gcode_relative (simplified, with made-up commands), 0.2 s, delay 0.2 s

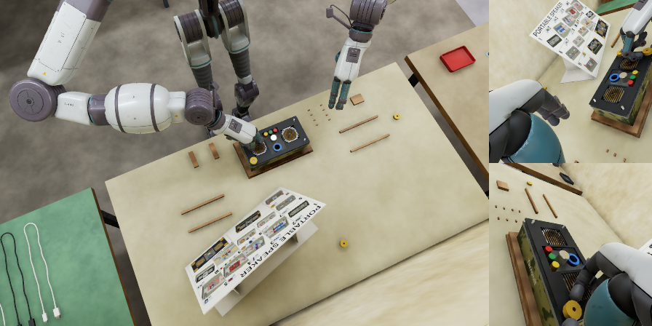R 457 -95 73, 4 4 -100, 71 70 6, 13, tips 24 34 133, 28 81 135, 9 55 90. L 445 243 192, 1 1 -100, -81 58 0, 119, tips 21 14 152, 29 -129 154, 6 -130 155. Base. Camera 861 -262 1185, -29 12 -95, 41 91 -1

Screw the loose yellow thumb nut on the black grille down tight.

T1 G91 G1 X0.0 Y0.0 Z0.0 A0.0 B0.0 C0.0 S3.9
T1 M100 (thumb) -1.3 3.4 0.1
T1 M100 (index) 1.0 -3.4 -0.4
